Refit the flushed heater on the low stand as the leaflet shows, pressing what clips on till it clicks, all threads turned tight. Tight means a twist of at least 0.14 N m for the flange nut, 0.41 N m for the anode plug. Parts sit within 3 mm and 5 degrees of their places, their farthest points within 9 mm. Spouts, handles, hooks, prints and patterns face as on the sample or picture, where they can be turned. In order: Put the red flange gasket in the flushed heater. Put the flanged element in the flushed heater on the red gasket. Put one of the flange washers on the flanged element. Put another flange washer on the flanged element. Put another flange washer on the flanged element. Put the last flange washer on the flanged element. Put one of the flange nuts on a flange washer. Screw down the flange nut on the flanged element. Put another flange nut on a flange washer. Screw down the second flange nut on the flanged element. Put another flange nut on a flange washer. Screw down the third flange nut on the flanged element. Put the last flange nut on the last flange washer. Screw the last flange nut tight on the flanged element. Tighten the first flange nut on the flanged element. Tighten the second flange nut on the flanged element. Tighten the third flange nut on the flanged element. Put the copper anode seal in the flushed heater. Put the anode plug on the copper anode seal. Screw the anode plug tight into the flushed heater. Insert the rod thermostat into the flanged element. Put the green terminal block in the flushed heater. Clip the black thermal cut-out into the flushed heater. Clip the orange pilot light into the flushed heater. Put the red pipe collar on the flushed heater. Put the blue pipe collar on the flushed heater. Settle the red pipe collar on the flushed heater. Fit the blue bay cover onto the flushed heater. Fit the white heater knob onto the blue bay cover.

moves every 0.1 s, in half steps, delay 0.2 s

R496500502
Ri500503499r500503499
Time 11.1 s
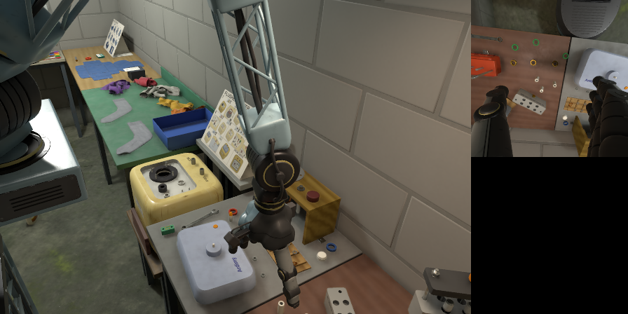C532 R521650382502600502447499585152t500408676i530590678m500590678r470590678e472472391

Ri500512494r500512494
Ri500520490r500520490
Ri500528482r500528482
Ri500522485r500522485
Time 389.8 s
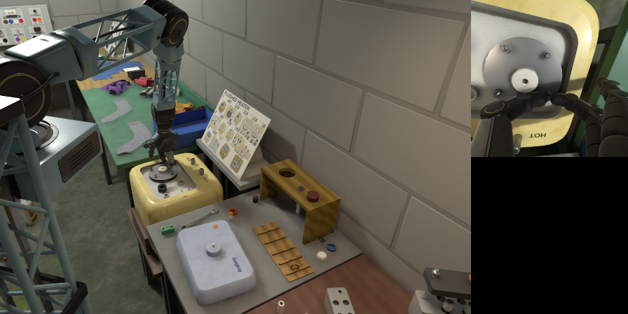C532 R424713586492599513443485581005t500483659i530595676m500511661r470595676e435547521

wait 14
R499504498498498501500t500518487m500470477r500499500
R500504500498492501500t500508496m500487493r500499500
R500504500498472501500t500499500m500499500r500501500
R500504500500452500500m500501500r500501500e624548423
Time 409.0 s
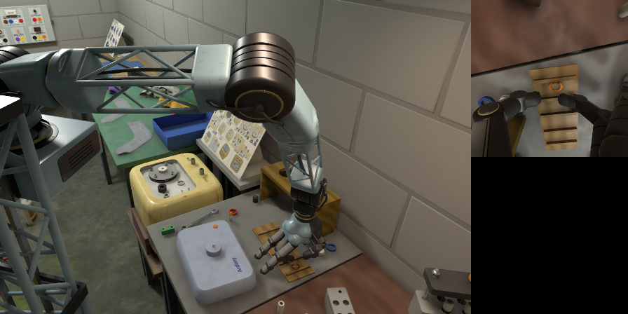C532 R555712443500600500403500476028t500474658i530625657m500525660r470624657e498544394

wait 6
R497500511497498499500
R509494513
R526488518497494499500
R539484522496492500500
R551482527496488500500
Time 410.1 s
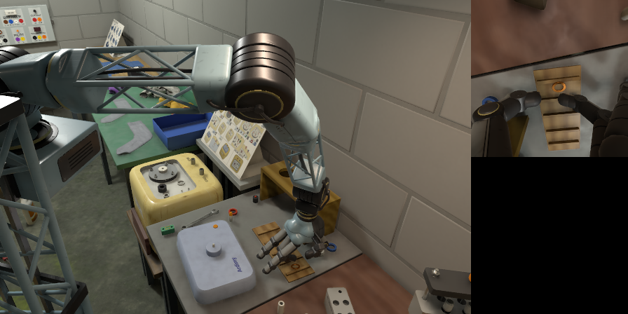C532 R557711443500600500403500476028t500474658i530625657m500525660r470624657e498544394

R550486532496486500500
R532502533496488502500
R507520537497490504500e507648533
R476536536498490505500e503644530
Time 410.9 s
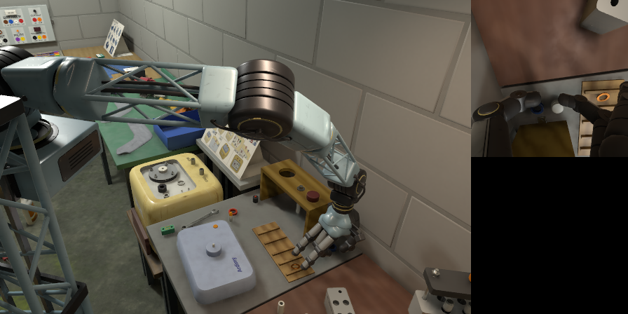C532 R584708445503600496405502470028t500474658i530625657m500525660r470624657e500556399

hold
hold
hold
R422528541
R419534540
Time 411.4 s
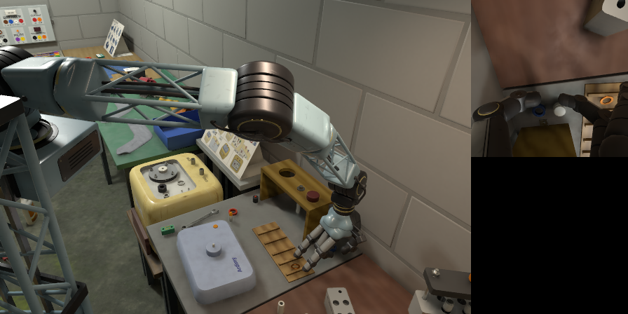C532 R585708444505600496405503470028t500474658i530625657m500525660r470624657e500556399

R417542539
R418544538500492509500
R419542540
R419538540
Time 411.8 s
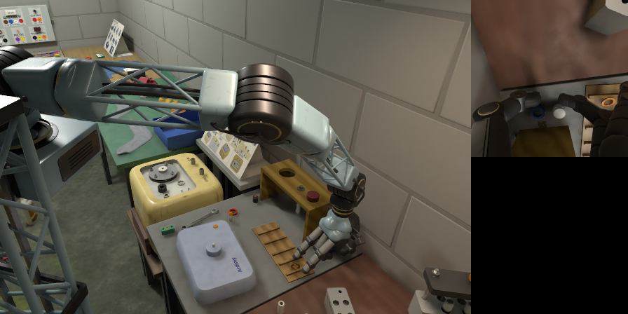C532 R585711444505600496405503470028t500474658i530625657m500525660r470624657e500558399

R419536540
R422532541
R422530541
R421528543
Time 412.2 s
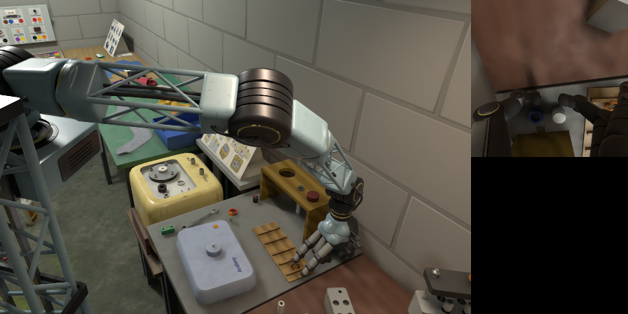C532 R584714444505600496405504470028t500474658i530625657m500525660r470624657e500560400

R419532544
R420534546501492511500
R420538549
R421536551
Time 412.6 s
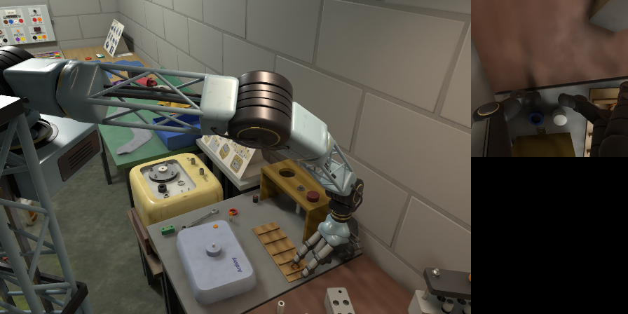C532 R585715445505600496405504470028t500474658i530625657m500525660r470624657e500561401

R420534553
R422530554502492512500
R424528553
R422528552501490511500
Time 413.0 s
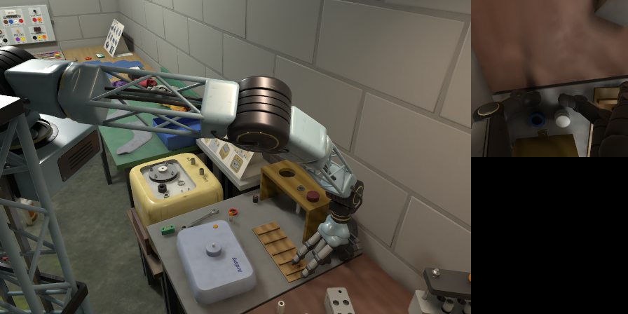C532 R585717446504600496405503470028t500474658i530625657m500525660r470626656e500564402

Rr500498502
hold
hold
Rr500498502
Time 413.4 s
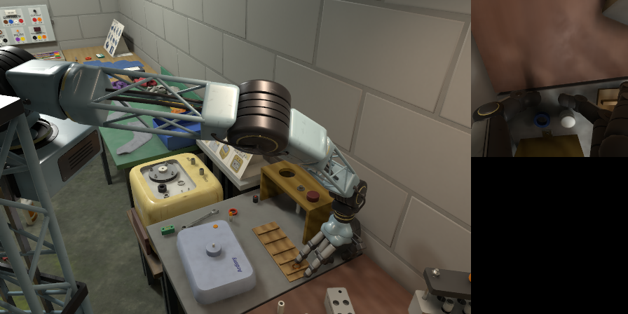C532 R588717447505600496405503470028t500474658i530625657m500525660r470626656e500566403

hold
R407528551
R409528550
Rr500498502
R406530549
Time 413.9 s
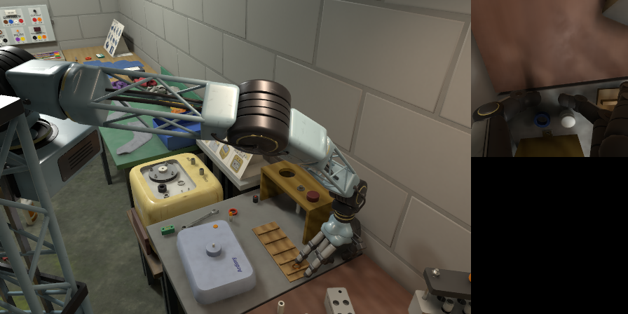C532 R588717447505600496405503470028t500474658i530625657m500525660r470625657e500566403

hold
Rr500500499
Rr500500499
R407522551r500499500
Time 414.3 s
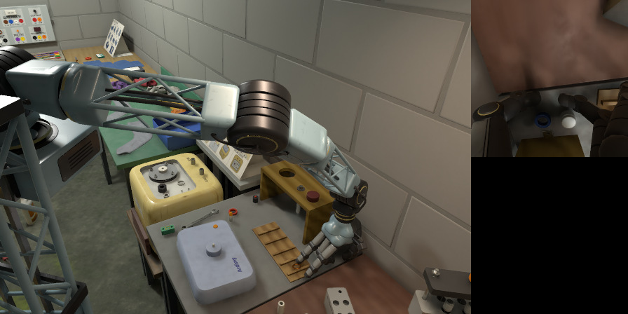C532 R588717447505600496405503470028t500474658i530625657m500525660r470625657e500566403

R411510549r500501499
R409492541
R396476535501490511500
R378472528r500505496e496534484
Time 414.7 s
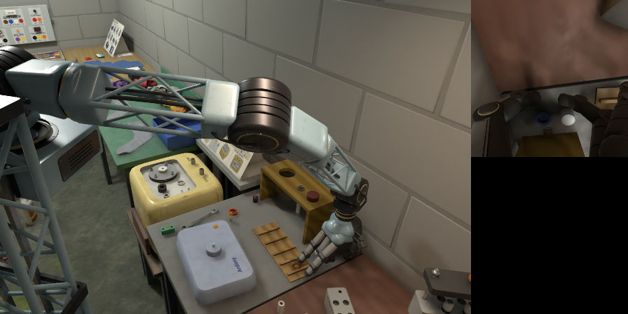C532 R588715446505600496405503470028t500474658i530625657m500525660r470620661e500565403

R358482524503490510500e497530470
R349496517e498534467
R355504514503494510500
R372514511
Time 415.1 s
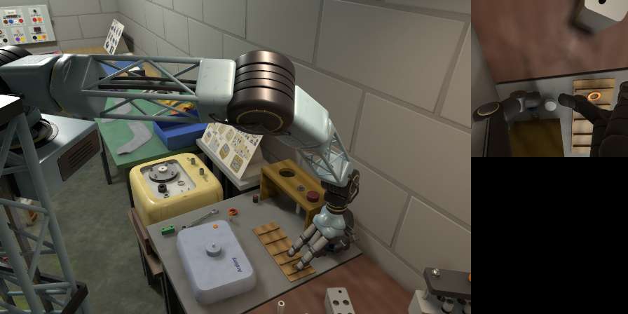C532 R577706444505600498405504468028t500474658i530625657m500525660r470624658e499551396

R395528512
R424532512
R450534514
R469526510499502503500
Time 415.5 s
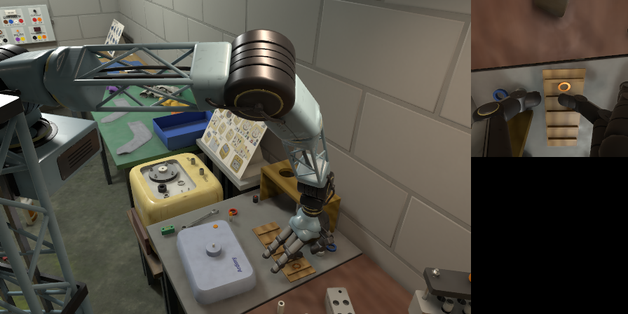C532 R559708443502600500406502465028t500474658i530625657m500525660r470625657e498542393

R478516510
hold
hold
hold
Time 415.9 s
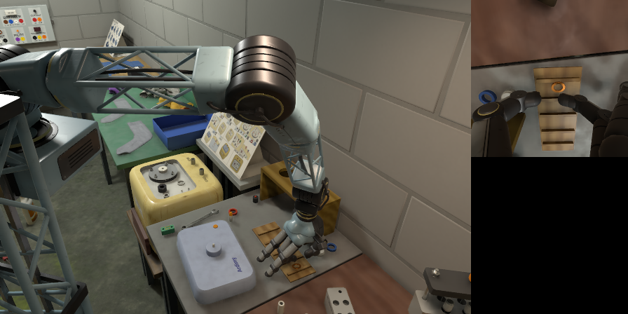C532 R556712443501600500406501466028t500474658i530625657m500525660r470625657e499545394

hold
R482504512
R480504513
hold
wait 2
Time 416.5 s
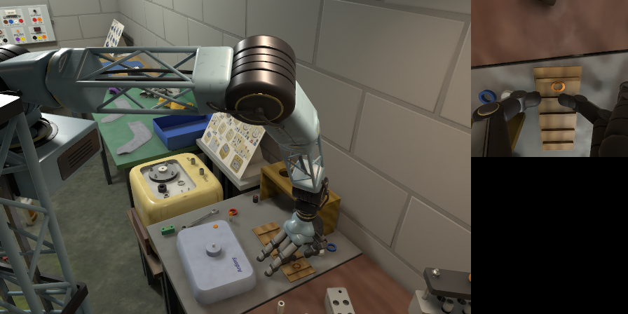C532 R556711444501600500406501466028t500474658i530625657m500525660r470625657e499545394

R482506508492500498500
R480506502486502496500
R480506502480502493500
R480506497475504491500e511570544
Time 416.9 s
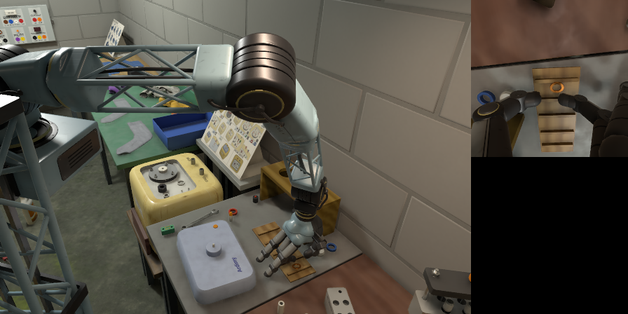C532 R556712443502600497406501466028t500474658i530625657m500525660r470625657e499544395

R482506496475504491500
R485504497478504489500
R487504498482502492500
R489504501485502494500
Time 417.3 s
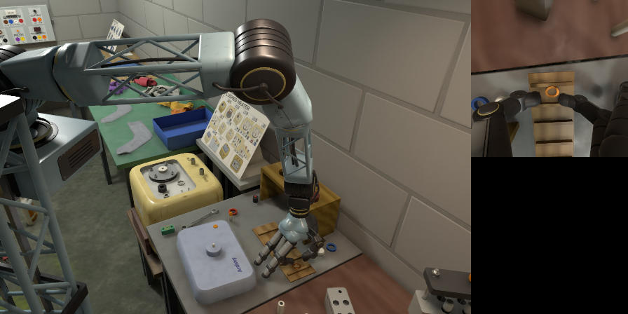C532 R554712441507598483406501467028t500474658i530625657m500525660r470625657e499541407

R492504502
hold
hold
hold
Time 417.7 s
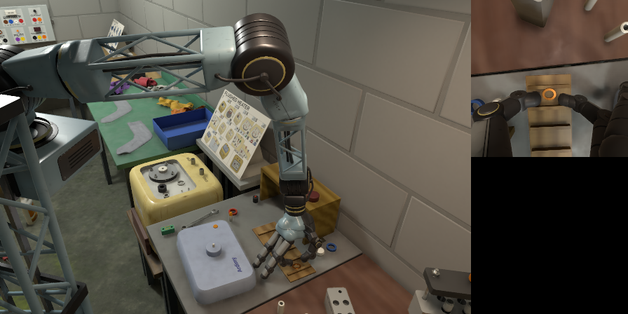C532 R553712440509597476406500466028t500474658i530625657m500525660r470625657e499540416

R497508506
R497516506500506496500
R497520506
R499518507
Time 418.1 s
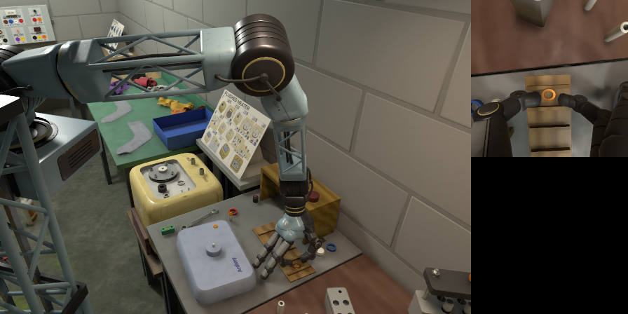C532 R553713440509597476406500466028t500474658i530625657m500525660r470625657e499540416

R499514507
R498510505
hold
hold
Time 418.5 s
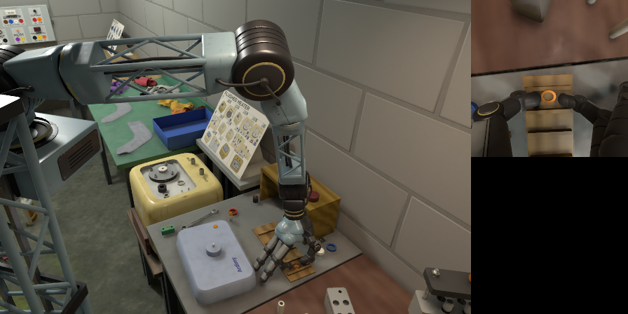C532 R553716440509597476406501466028t500474658i530625657m500525660r470625657e500543417

R498502508t500501500m500498500
Rt500505500m500495500
hold
Rm500495500
R498502505t500499500m500499500
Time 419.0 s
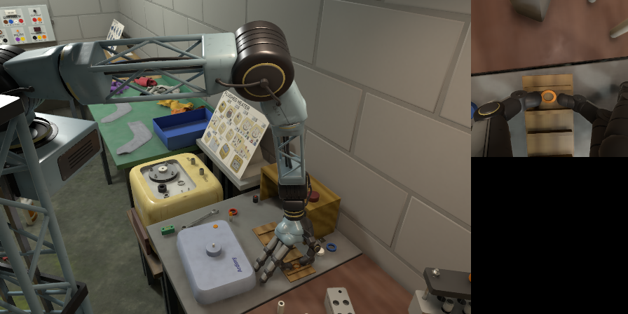C532 R553717440509597476406501466024t500476658i530625657m500522660r470625657e500543417

Rt500500499i500497502m500497499r500498502
Rt500501498i500493506m500496497r500493506
Ri500493506m500496498
Rt500503499i500492506m500495498r500492506
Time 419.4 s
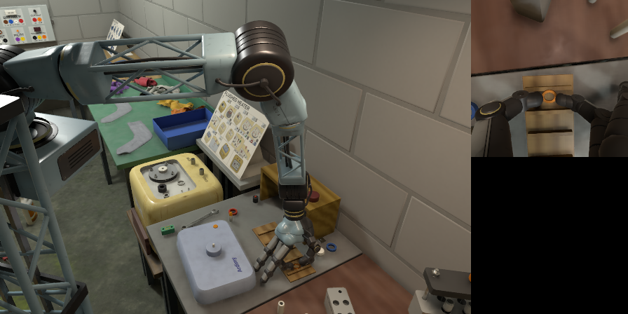C532 R553717440509597476406501466020t500477658i530623658m500520660r470624657e500543417

Ri500492506r500492506
Ri500492506m500496499r500492506
Ri500492505r500492506
Ri500492505
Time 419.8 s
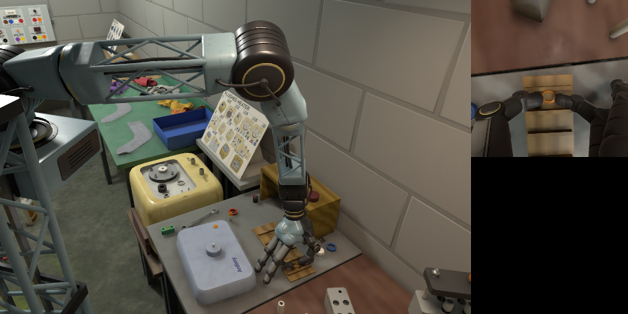C532 R553716440509597476406500467019t500477658i530614666m500519659r470617663e500543417

Ri500493504m500495498r500492506
Ri500493504
R498502508
R498490508
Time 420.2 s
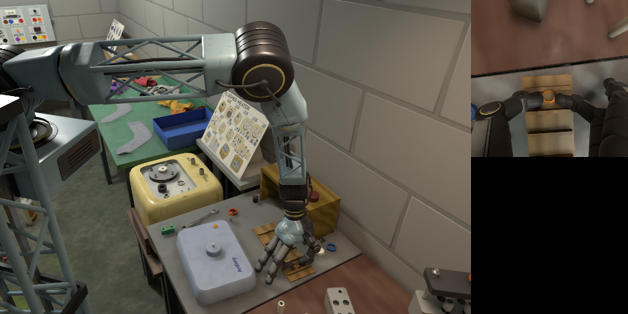C532 R553716440508597475405500468019t500477658i530605671m500519660r470616664e500543417

R498470508
R496440509e504524461
R491412512501500497500e501502452
R478394521502500499500e497484449
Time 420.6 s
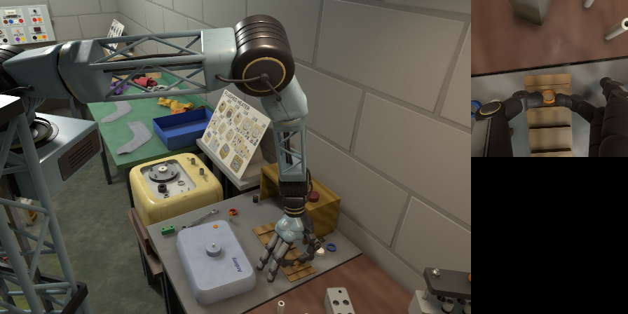C532 R553712440509597476406500467019t500477658i530601673m500519660r470610669e499541417

R460390536504500500500e495476453
R435406556504500500500e496484468
R419430572504500500500e500500484
R407462583503502501500e508524502
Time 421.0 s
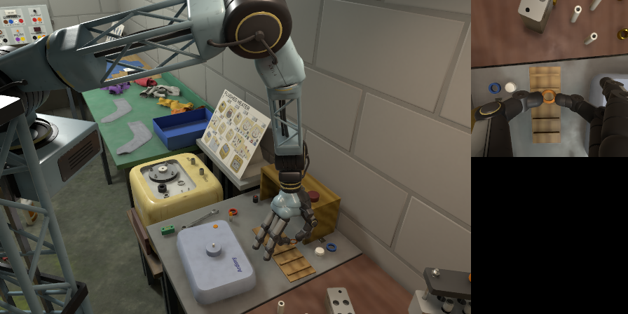C532 R547690444509597479407501464019t500477658i530601673m500519660r470609669e495522414

R401490589504504503500e516542512
R396510589505504502500e520554516
R394518590505504502500e523560517
R393522588504504500500e523564517
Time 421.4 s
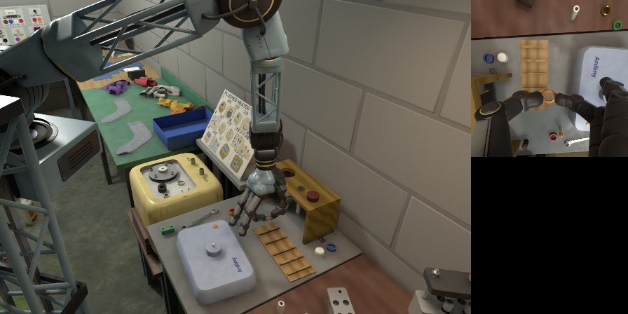C532 R528683460508598483408501461019t500477658i530601673m500519660r470609669e490510421

R392522587504506500500e523564517
R392522587505506502500e522564515
R392520587505506502500e520560516
R394522586505506502500
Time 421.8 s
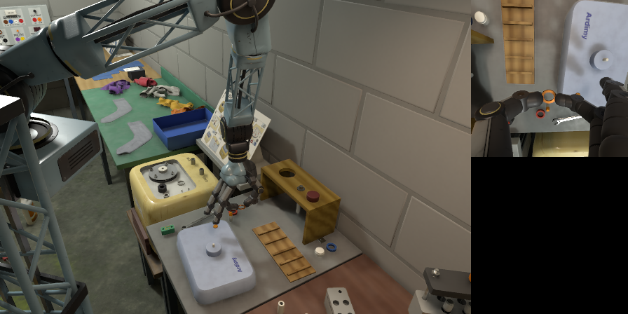C532 R506686478507599487409501459019t500477658i530601673m500519660r470609669e488512436

R393522584505506502500
R393522584505506502500e517556514
R392520582504506503500e516556512
R392522582505504504500e514554513
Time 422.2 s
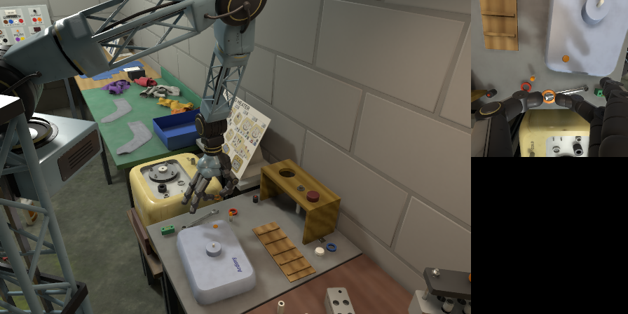C532 R485690495505599491410501457019t500477658i530601673m500519660r470609669e485516452

R393522584506502503500e510550515
R393522584505502502500e510550515
R394520581504500503500e509548513
R397520582505498504500e504542516
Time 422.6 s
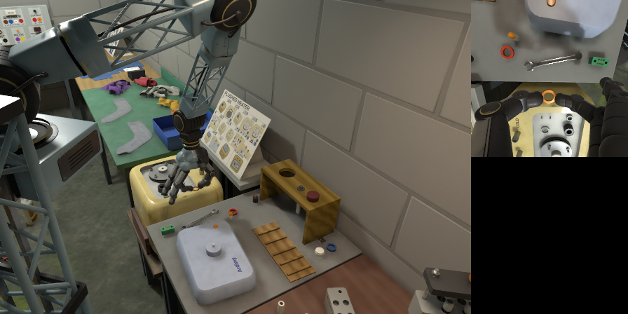C532 R464694513503600495411501454019t500477658i530601673m500519660r470609669e481522468

R397522582506496503500e501542518
R399526581e501544518
R402530575503498501500e503548514
R417534564e509546504
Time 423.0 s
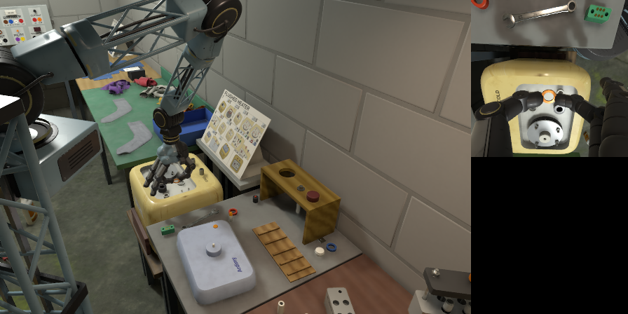C532 R443697530501600499412501453019t500477658i530601673m500519660r470609669e473529485

R436534549e515542494
R461536528e531532474
R482532512
R495522503
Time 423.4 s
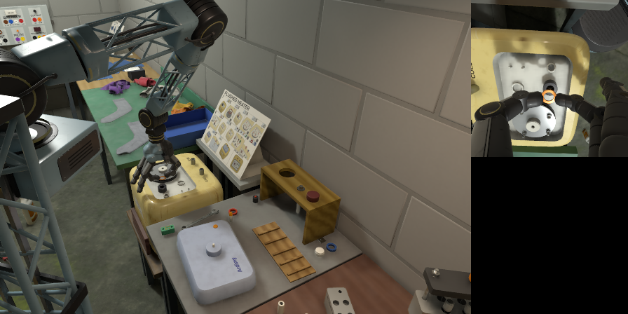C532 R428703542501600500412501452019t500477658i530601673m500519660r470609669e464539498

hold
hold
hold
hold
